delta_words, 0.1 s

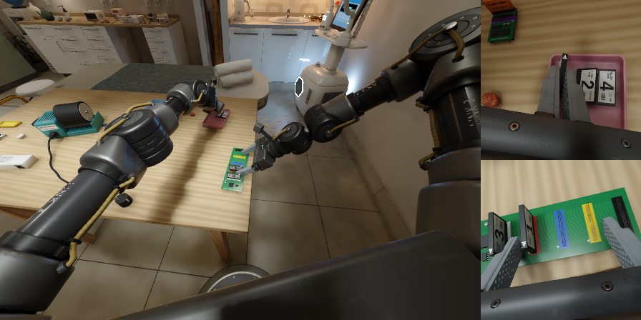R 9 452 382, -73 67 14, 19 0 98, 92. L -130 418 705, -3 63 78, 89 37 -26, 5. Base. Camera 1334, 0 76 65, 100 0 0

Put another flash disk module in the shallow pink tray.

R right 2 down 15 away 1 tipright 2 L left 2 down 24 away 6 ccw 1 close 5 B500500500
